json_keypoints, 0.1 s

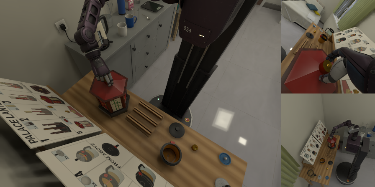R 436 -216 231, 5 6 -100, 25 97 7, 49, tips 12 8 105, 20 70 106, 6 70 106, -9 35 51, -18 33 46. Base. Camera 627 163 732, -40 -35 -84, -67 75 1
{"arm": {"points": [430.7, -223.5, 350.3, 427.8, -249.5, 228.2, 444.8, -182.6, 233.1], "thumb": [12.3, 8.3, 104.6], "index": [20.3, 70.3, 105.7], "middle": [5.6, 69.9, 105.9], "ring": [-8.5, 34.6, 50.8], "little": [-17.8, 33.2, 46.2]}, "base": [0.0, 0.0, 0.000]}

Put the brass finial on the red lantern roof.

{"arm": {"points": [430.7, -223.5, 350.4, 427.7, -249.5, 228.3, 444.7, -182.6, 233.2], "thumb": [12.4, 8.8, 104.6], "index": [20.2, 70.7, 105.6], "middle": [5.6, 70.1, 105.8], "ring": [-8.5, 34.3, 54.7], "little": [-18.1, 33.5, 48.5]}, "base": [-0.1, 0.0, 0.000]}
